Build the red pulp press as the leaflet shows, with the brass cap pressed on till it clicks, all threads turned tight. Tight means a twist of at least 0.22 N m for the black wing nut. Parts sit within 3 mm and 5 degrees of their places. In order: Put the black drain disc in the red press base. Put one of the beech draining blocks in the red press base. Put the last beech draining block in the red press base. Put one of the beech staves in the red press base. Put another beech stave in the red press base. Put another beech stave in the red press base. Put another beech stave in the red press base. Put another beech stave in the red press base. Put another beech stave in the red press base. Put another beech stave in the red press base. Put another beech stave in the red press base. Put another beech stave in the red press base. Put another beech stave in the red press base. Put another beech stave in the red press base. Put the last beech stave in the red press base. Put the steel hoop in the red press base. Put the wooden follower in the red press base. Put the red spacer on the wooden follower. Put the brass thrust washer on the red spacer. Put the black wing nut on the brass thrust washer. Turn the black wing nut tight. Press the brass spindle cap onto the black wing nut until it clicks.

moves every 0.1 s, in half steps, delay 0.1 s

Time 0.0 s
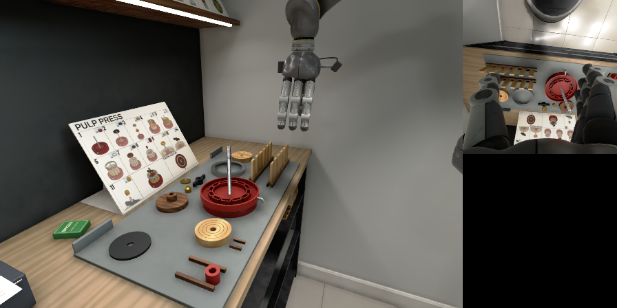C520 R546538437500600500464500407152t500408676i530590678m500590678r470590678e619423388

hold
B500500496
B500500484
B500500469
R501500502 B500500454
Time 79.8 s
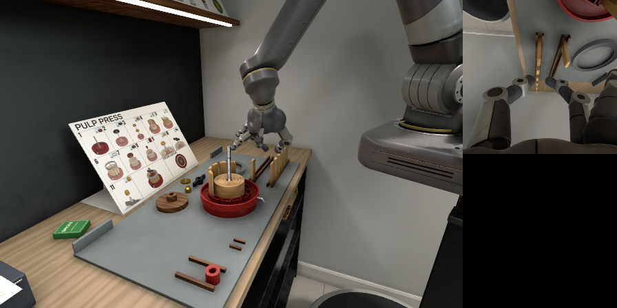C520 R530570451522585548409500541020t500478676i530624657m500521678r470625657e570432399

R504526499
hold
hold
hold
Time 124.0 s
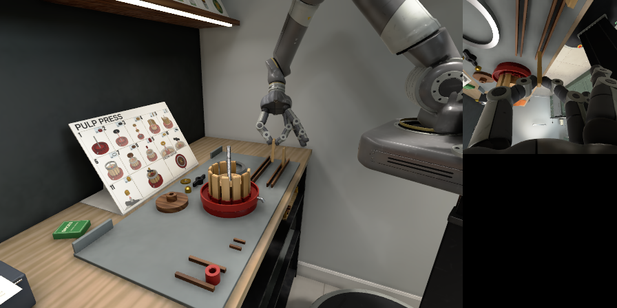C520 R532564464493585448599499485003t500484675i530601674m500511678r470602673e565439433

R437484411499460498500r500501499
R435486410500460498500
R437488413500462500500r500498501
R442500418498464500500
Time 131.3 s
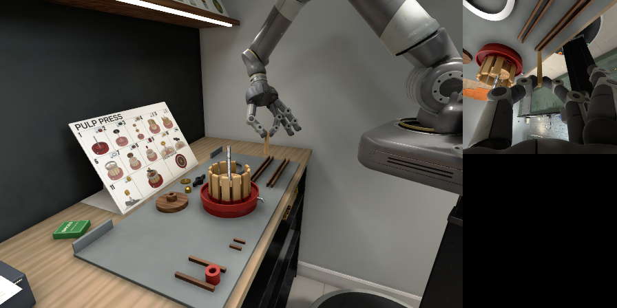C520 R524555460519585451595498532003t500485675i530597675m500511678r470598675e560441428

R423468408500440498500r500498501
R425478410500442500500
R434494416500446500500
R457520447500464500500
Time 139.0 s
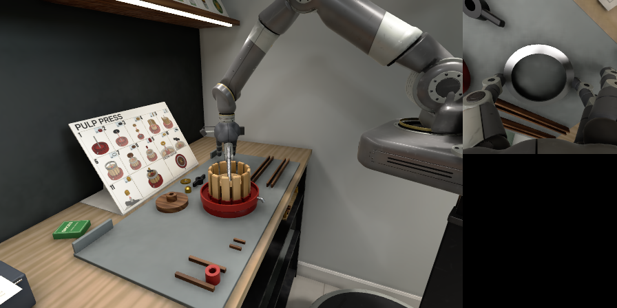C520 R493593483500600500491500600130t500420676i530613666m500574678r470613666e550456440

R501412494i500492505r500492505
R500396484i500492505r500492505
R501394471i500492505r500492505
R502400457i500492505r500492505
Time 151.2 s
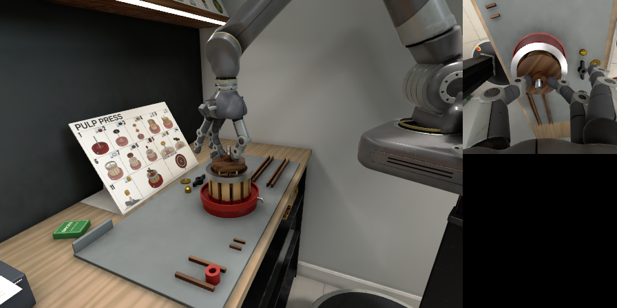C520 R494562424501600500423500564026t500473675i530598675m500522678r470595676e571431414

R500540500
R500524500
R502510500
hold
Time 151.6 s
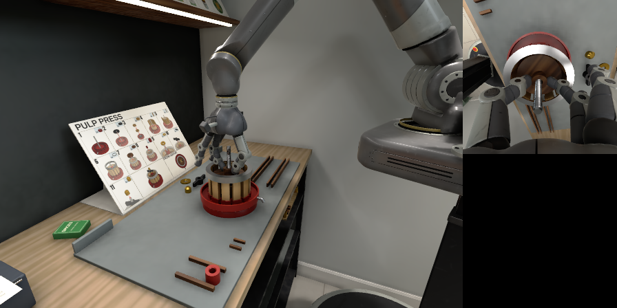C520 R494572424500600500423500564026t500473675i530598675m500522678r470595676e565435415

R500500500
hold
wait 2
R500496500t500506498m500489497
R500494500t500501500m500499500
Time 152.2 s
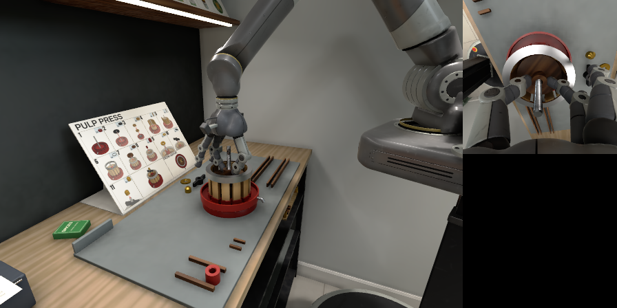C520 R494572424500600500423500564026t500473675i530598675m500522678r470595676e565435415

Rt500498500m500501500
R500492500500498500500t500497500m500502500
R500478498t500496500m500503500
R500464492
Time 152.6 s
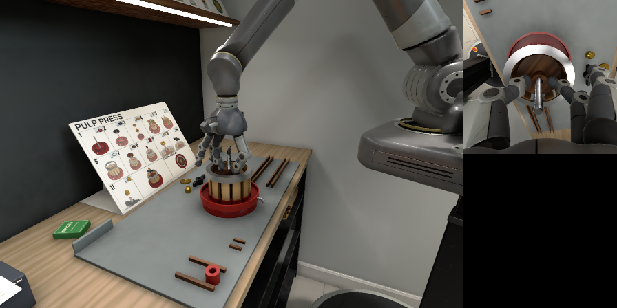C520 R494571424500600500423500564030t500471676i530598675m500525679r470595676e566434415

R499456463500498500500t500499500i500507496m500504500r500509496
R494458429500496500500t500498500i500515491m500505499r500519490
R488476403500496500500t500498500i500516490r500520489
R489498392500496500500i500515489r500516489
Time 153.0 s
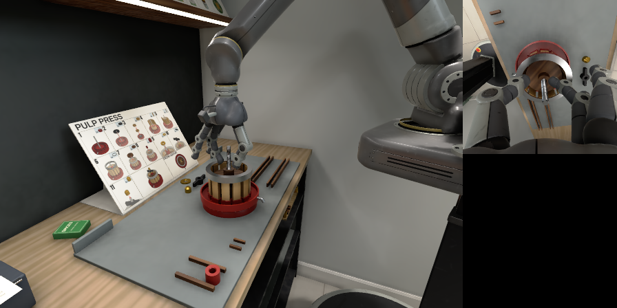C520 R494562416500600500422500562037t500468676i530604672m500528678r470603673e571431411

R488510388500494500500i500513490r500511491
R490512387500494500500i500510492r500509493
R490510387498494500500r500507494
R488508388498494500500i500503497
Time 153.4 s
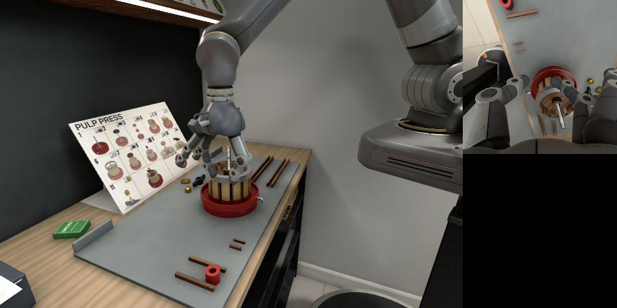C520 R491563391500600501419500559041t500467676i530621660m500531678r470620661e568433403

R489510390500494500500r500502498
R490514389500494500500
R490530395500494500500
R491552407
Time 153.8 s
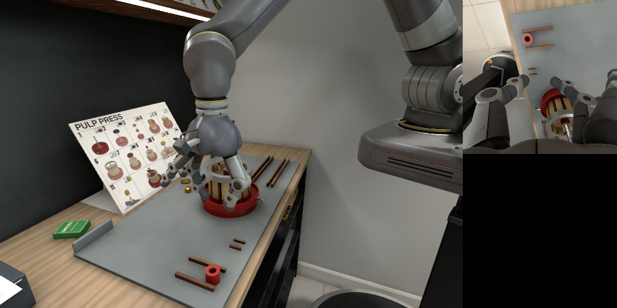C520 R489566366500600500417500556041t500467676i530624657m500531678r470624657e563437393

R494574433498496501500
R496586456
R498576481
R499554496
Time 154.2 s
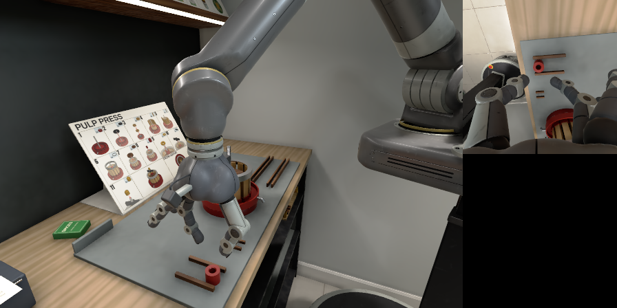C520 R487581350501600500415500553041t500467676i530624657m500531678r470624657e554448383

R500526502
hold
hold
hold
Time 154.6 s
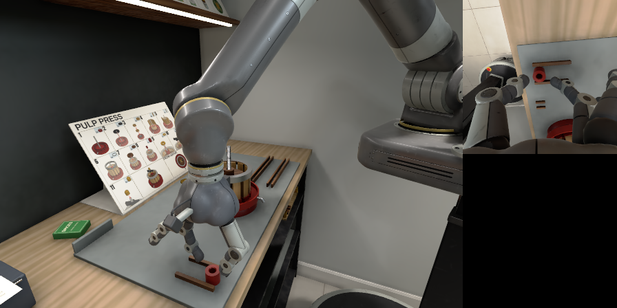C520 R487588349500600500415500553041t500467676i530624657m500531678r470624657e551451382

R500510500
R502518500
R500524500
R500526500t500504500m500497500
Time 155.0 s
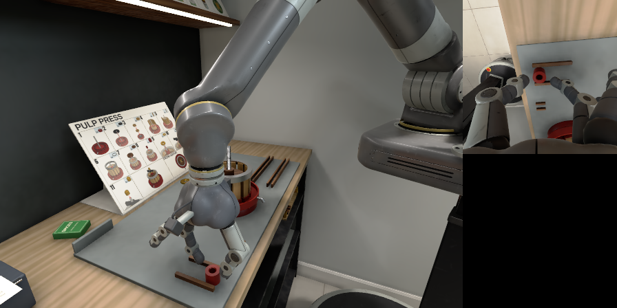C520 R487590349500600500415500553041t500467676i530624657m500531678r470624657e550452382

R500524500t500505500m500496500
R500518500t500505500
R500510500t500505500m500496500
Rt500505500m500496500
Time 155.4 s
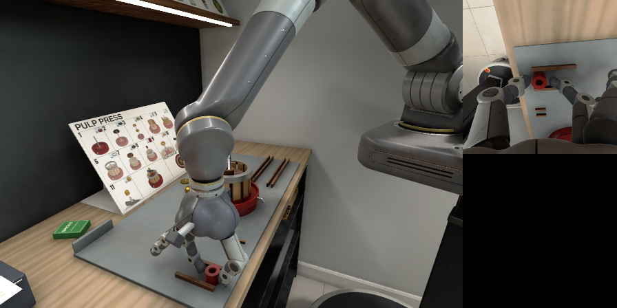C520 R487596349500600500415500553033t500471676i530624657m500528678r470624657e548456381

Rt500505500m500496500
Rt500499500m500496500
Rt500501500m500499500
Rt500504498i500498502m500494498r500498502
Rt500509497i500494505m500490496r500493506
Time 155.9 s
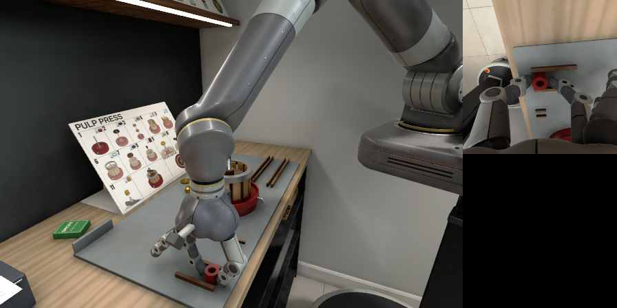C520 R487596349500600500415500553028t500473676i530624657m500524678r470624657e548456381

Rt500511496i500493506m500487495
Rt500510497i500492506m500487496r500492506
Ri500492506r500492506
R502494500i500492506r500492506
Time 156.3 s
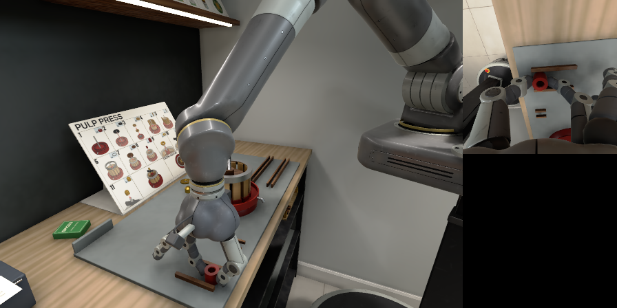C520 R487596349500600500415500553025t500475675i530618662m500523677r470618663e548456381

R501474502i500492505r500492505
R501448504i500492505r500492505
R501420521t500508498i500492505r500492505
R505406540500502500500i500492505r500492505
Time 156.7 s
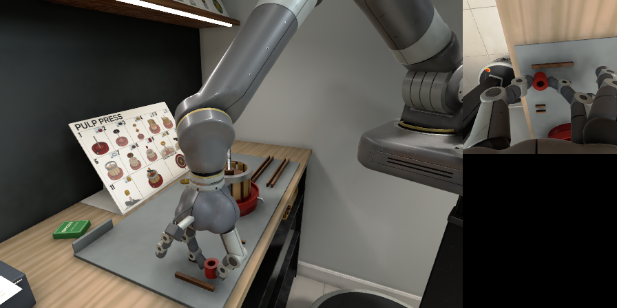C520 R487590350500600500415500553025t500476675i530608669m500524677r470608669e551452382

R506410567500504500500i500492505r500492505
R510422589500504498500i500492504r500493503
R511434599500506498500
R510440603500506498500
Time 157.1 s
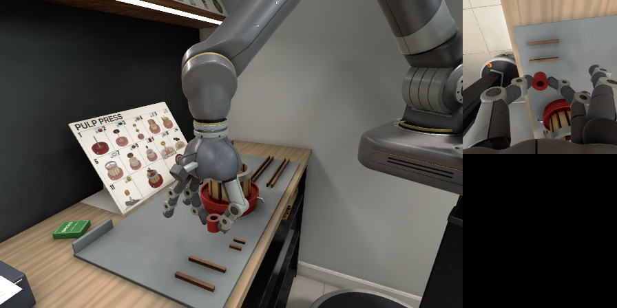C520 R489569366499600500417500555025t500476675i530598675m500524677r470598675e563437394

R510442603500504498500i500497501r500498501
R510442605500504498500
R510442605502506499500
R512442604502506500500
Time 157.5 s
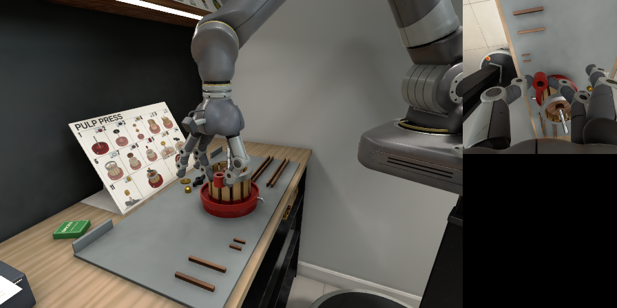C520 R491557389500600499419500559025t500476675i530595676m500524677r470595676e572430404

R510442603500506500500
R510444605500506498500
R510454605
R510470595500504498500
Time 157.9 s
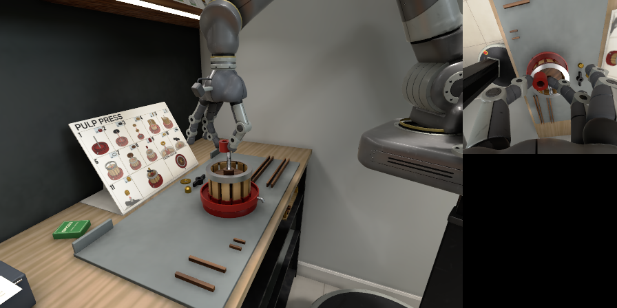C520 R493545409499600499421500562025t500476676i530594676m500524677r470595676e579426409

R506502561
R502532527
R501530504
R500510500502500500500
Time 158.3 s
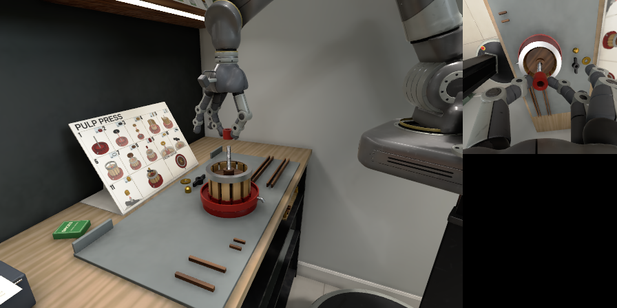C520 R495545424500600499423501563025t500476676i530594676m500524677r470595676e579426413

hold
hold
hold
hold
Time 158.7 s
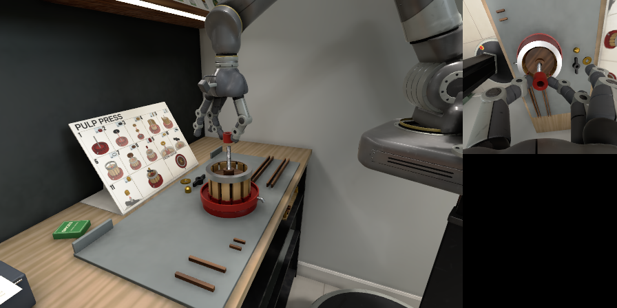C520 R495547424500600500423500563025t500476676i530594676m500524677r470595676e579427413

R502502499
R503506497
R501512496
R500516498e492504492
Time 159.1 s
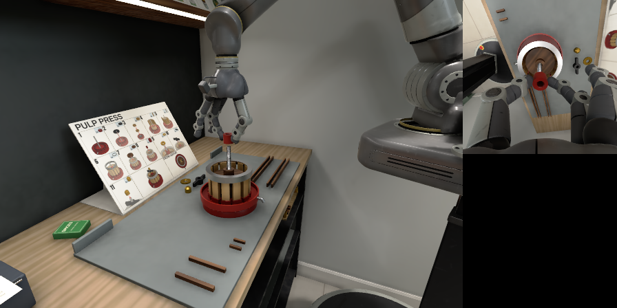C520 R495548423500600500423500563025t500476676i530594676m500524677r470595676e578427413

R500522500
R500528500
R500542502
R500552500
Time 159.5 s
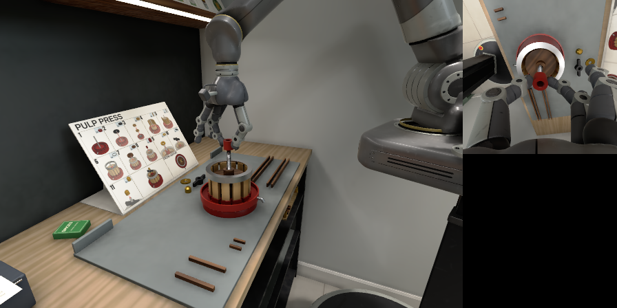C520 R495552423500600500423500563025t500476676i530594676m500524677r470595676e576428412

R500554500
R500548500
R502536500
R502524500
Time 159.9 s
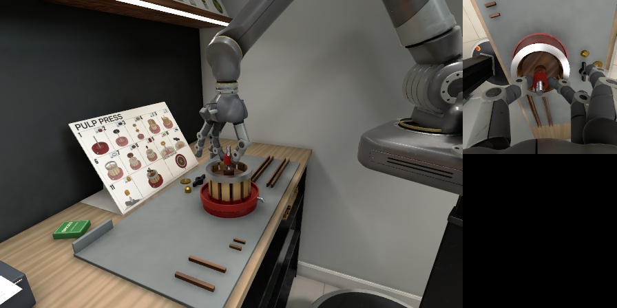C520 R495565423500600500423500563025t500476676i530594676m500524677r470595676e569432413

R500510500
hold
hold
Rt500506498m500490497
R502496500t500502499m500496499
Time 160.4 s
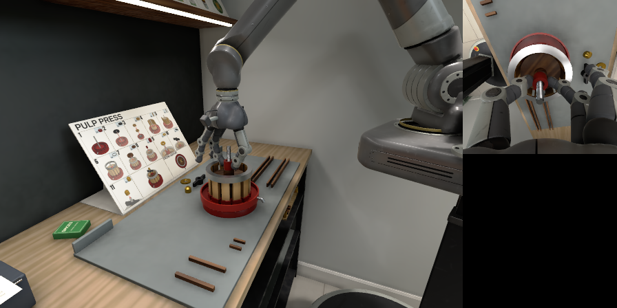C520 R495567423500600500423500563025t500476676i530594676m500524677r470595676e568433413

R502494500t500499500m500501500
R500492500t500498500m500502500
R500486500t500497500m500503500
R500480500t500496500m500504500
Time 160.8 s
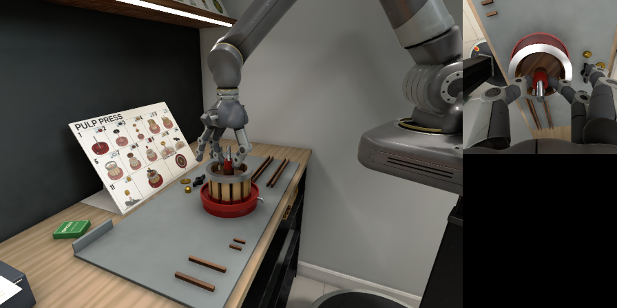C520 R495566423500600500423500563029t500474676i530594676m500526678r470595676e569432413

R500486500t500494500i500514493m500505500r500514492
Ri500517491m500503500r500519489
R500500500i500521488r500520488
Ri500518488r500518488
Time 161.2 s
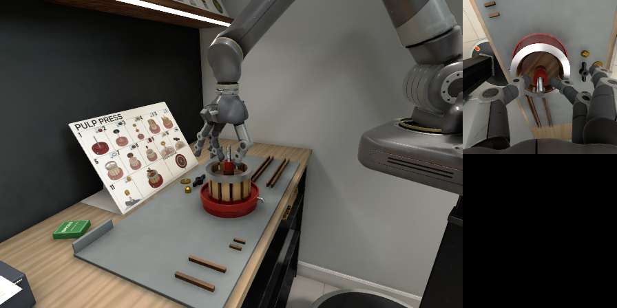C520 R495564423500600500423500563038t500469676i530607670m500530678r470608669e570431413

Rt500499500i500512491m500501500r500510493
Rt500491504i500507494m500509503r500506495
Rt500471506m500528505r500502498
Rt500453503i500503497m500545503r500504496
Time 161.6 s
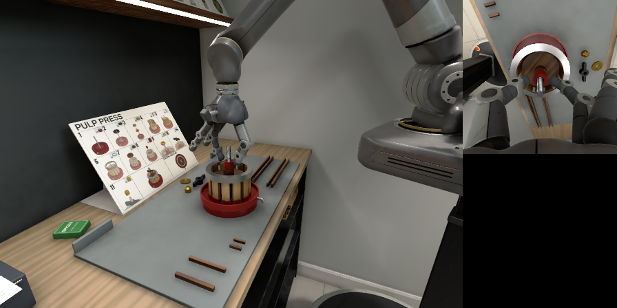C520 R495564423500600500423500563047t500464677i530622660m500535680r470620661e570431413

Rt500449497m500546498r500505496
Rt500464495i500502498m500535495
Rt500481496m500520495r500504496
Rt500491498
